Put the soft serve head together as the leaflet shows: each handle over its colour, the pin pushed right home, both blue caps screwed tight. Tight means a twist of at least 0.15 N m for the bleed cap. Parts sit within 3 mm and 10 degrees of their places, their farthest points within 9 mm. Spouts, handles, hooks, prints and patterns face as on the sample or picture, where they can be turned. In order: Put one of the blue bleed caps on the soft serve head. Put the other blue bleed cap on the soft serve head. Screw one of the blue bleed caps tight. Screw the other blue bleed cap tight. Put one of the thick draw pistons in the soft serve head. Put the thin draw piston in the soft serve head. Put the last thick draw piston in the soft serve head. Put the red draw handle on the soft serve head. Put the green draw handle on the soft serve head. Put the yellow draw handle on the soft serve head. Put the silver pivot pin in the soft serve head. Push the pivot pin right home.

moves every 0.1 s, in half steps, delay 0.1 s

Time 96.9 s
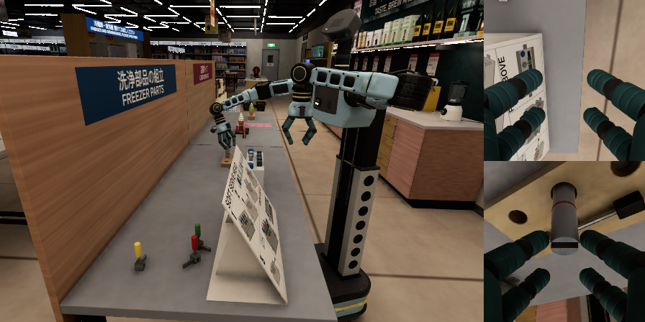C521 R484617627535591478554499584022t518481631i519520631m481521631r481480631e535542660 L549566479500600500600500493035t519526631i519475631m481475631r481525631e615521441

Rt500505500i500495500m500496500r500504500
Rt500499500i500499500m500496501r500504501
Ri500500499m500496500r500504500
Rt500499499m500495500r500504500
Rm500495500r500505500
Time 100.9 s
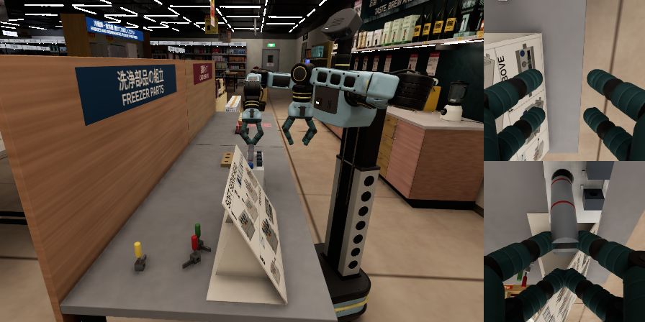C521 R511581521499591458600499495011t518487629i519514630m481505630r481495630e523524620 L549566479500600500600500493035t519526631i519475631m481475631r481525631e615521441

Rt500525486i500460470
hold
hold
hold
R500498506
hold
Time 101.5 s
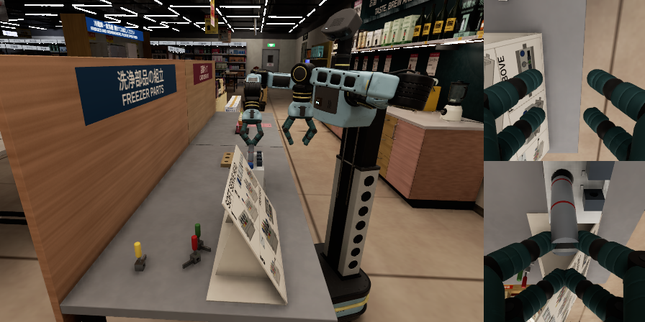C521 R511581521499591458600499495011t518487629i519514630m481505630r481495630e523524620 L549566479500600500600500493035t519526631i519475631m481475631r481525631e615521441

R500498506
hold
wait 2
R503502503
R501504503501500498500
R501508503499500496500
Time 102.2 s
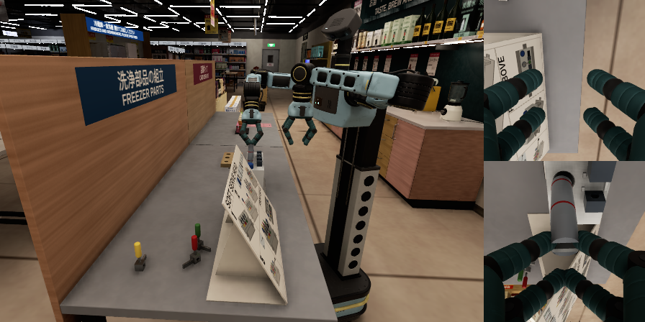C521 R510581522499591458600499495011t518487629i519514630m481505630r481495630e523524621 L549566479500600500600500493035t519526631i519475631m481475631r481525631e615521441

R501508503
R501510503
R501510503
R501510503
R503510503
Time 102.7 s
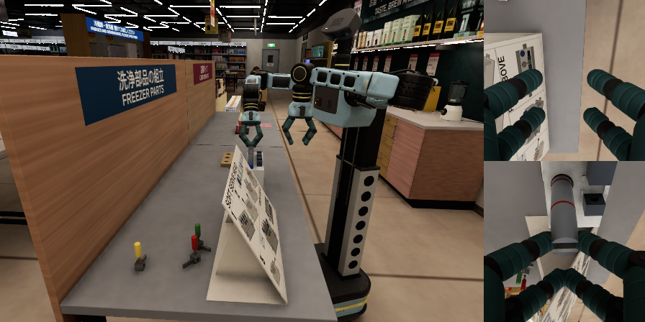C521 R510583522501591458600497495011t518487629i519514630m481505630r481495630e523526620 L549566479500600500600500493035t519526631i519475631m481475631r481525631e615521441

R503508503
hold
hold
hold
R501520503
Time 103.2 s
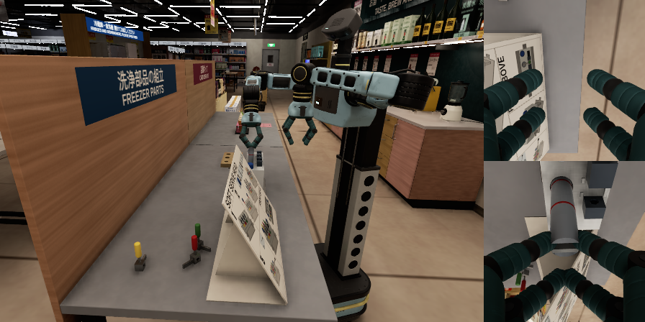C521 R511584522501591458600497495011t518487629i519514630m481505630r481495630e523526620 L549566479500600500600500493035t519526631i519475631m481475631r481525631e615521441

R501538503
R501554503
R501566503
R501570503
R501570503
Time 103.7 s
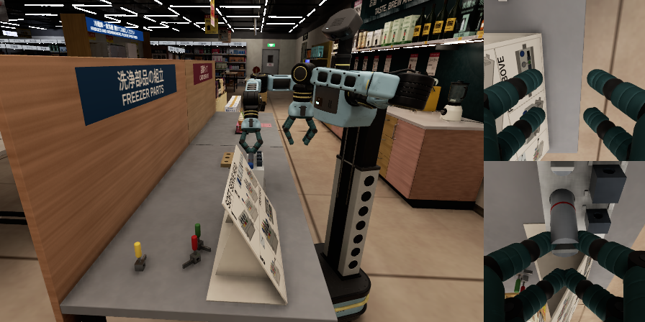C521 R510591522501591458600497495011t518487629i519514630m481505630r481495630e523529620 L549566479500600500600500493035t519526631i519475631m481475631r481525631e615521441

R501564503
R501552503
R503536503
hold
Rt500526485i500461472
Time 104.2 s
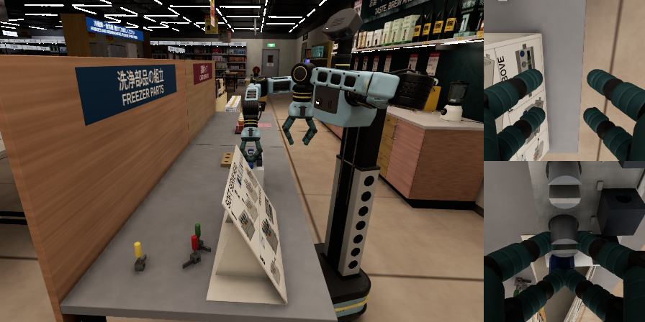C521 R510600522501591458600497495011t518487629i519514630m481505630r481495630e523534619 L549566479500600500600500493035t519526631i519475631m481475631r481525631e615521441

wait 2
R503510503t500514494i500478489m500478487r500521487
R503502503500500500500t501500500i500499500m500499500r500499500
R503498503t500498500i500502500m500502500r500498500
R503496503t500496500i500504500m500504500r500496500
R503490503t500492501i500508500m500514500r500487500
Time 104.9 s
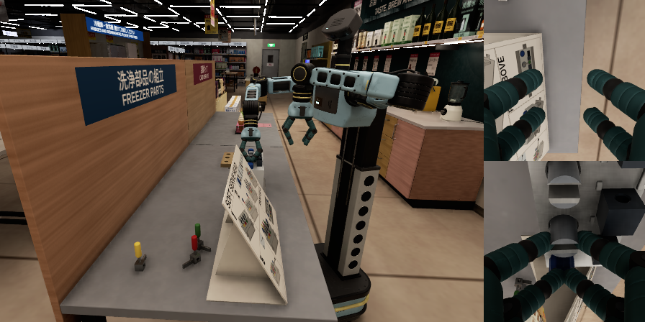C521 R510600522501591458600497495015t518484629i519516630m481506631r481493630e523533618 L549566479500600500600500493035t519526631i519475631m481475631r481525631e615521441

R503480503t500489501i500510500m500515500r500486500
R503472503t501494502i500506501r500488501
R501472503t501500501i500501501m500507500
R502480501
Rt500502500r500498500
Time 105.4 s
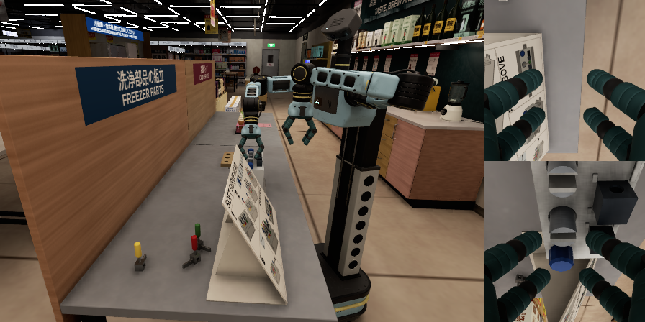C521 R511596522500591458600497495033t519475631i519525631m481522631r481479631e523532619 L549566479500600500600500493035t519526631i519475631m481475631r481525631e615521441

hold
hold
R503470503e498482499 L503470503
R501442503e499468502 L503442503e496490501
R501418503 L501418503e487474506
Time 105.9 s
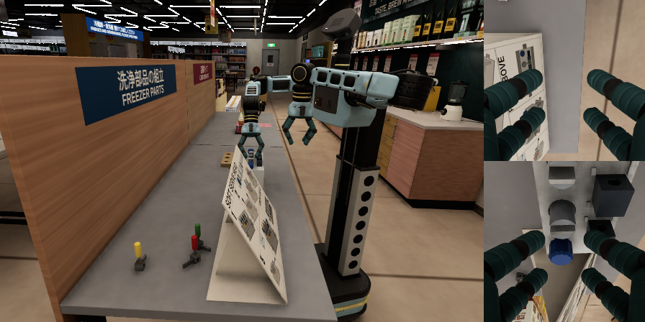C521 R511594522501591458600497495030t519477631i519523631m481523631r481477631e523531619 L549565479500600500600500493035t519526631i519475631m481475631r481525631e615521441

R503416503 L503416503e485472507
R503438503 L501438503e487476506
R501466503
L501488503
hold
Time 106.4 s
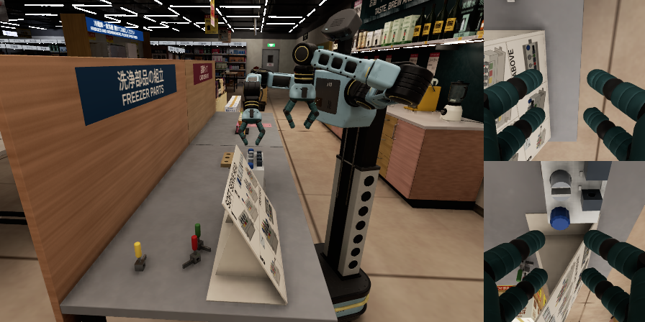C521 R511580522500591458600497495030t519477631i519523631m481523631r481477631e523524620 L549551479500600500600500493035t519526631i519475631m481475631r481525631e613516442

hold
hold
hold
L502500505
L502500507
hold
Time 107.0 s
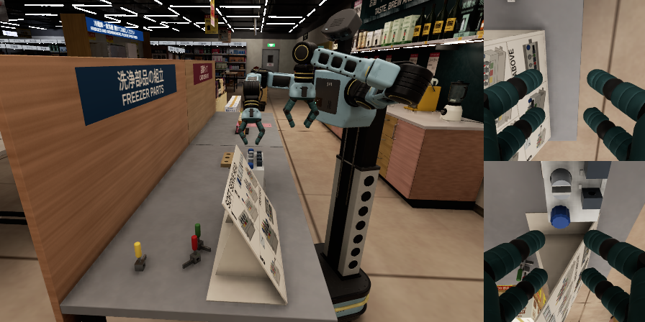C521 R511580522501591458600497495030t519477631i519523631m481523631r481477631e523523620 L549551479500600500600500493035t519526631i519475631m481475631r481525631e613516442

hold
hold
hold
B501505494
B504513484
B508522472
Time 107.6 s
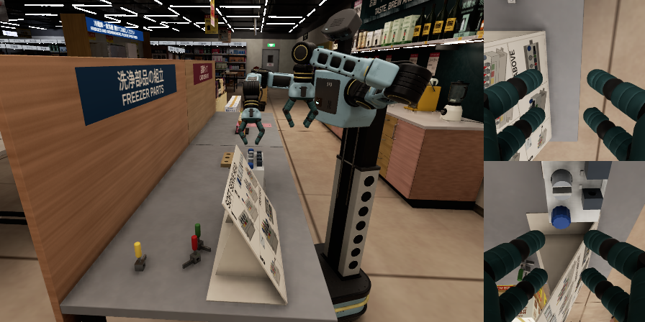C521 R510580522500591458600497494030t519477631i519523631m481523631r481477631e524524620 L548551480500600500600500492035t519526631i519475631m481475631r481525631e612516442

B511531461
B514539451
R501500496 B516546442
B519551435
B521555429
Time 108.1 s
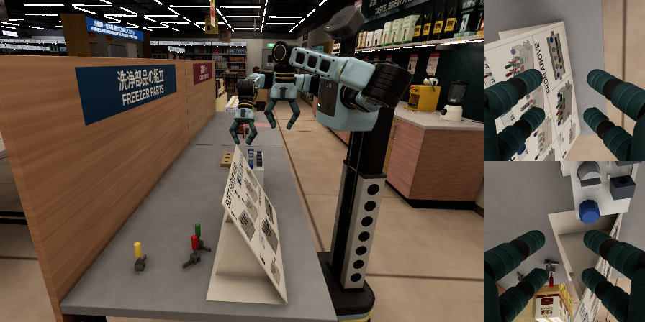C521 R501580521493591459597497477030t519477631i519523631m481523631r481477631e530524616 L530551473500600500597500475035t519526631i519475631m481475631r481525631e590516427

B522558426
B523559424
B523559424
B522558426
B521555430
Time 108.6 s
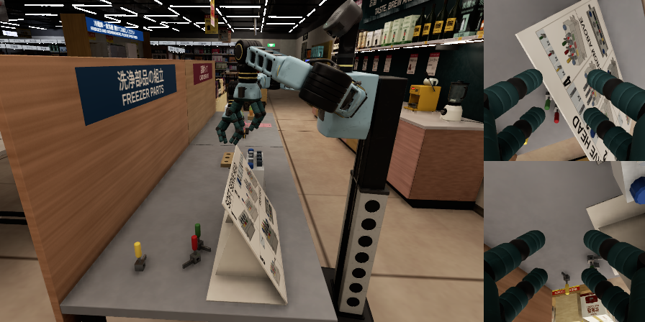C521 R485580524482591462587497451030t519477631i519523631m481523631r481477631e540524608 L501551469500600500586500449035t519526631i519475631m481475631r481525631e546516409

B519550435
B517544442
B514538451
B511531462
B507522473
